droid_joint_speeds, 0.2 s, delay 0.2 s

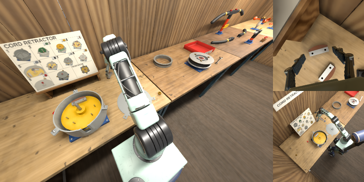R joints 3 57 -15 57 29 62 -72, 722 -53 903, 17 20 -97, 76 -65 0, 110. Torso joints 329. Base. Camera -15 95 1461, 54 -34 -77, -52 -85 0

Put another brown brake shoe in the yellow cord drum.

[0.05, 0.09, 0.06, -0.02, 0.03, -0.06, -0.08, 0.20, 0.000, 0.000, 0.000, 0.00]
